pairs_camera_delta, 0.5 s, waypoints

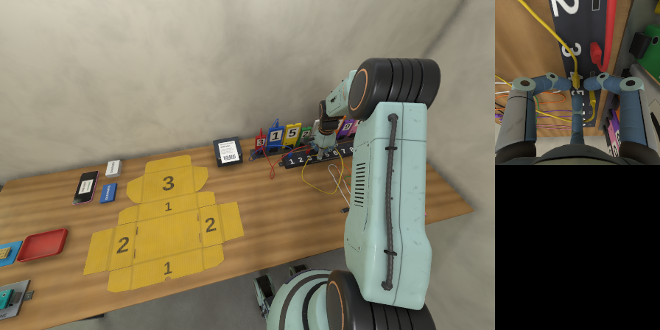R 337 -55 870, 16 55 82, 36 -81 47, 22, tips 0 -19 133, 17 10 133, -17 9 132. Base. Camera 1509, 0 -58 -82

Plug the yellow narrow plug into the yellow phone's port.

position x=-1 y=+13 z=+14 rotation rx=+0.0 ry=+1.4 rz=-1.6 grip=-8 thumb thumb_x=+0 thumb_y=+4 thumb_z=-1 index index_x=-4 index_y=-2 index_z=-1 middle middle_x=+3 middle_y=-2 middle_z=+0 | base forward=+0 left=+0 turn_left=+0.0
